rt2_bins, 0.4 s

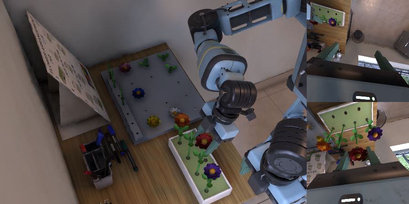R 476 -34 273, 34 0 -94, 0 100 0, 50. L 501 208 466, 0 0 -100, 0 100 0, 110. Base. Camera 812 362 1178, -24 -53 -81, -91 41 -1

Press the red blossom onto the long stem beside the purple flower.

0 128 129 126 128 128 128 166 128 128 128 128 128 128 0 128 128 128
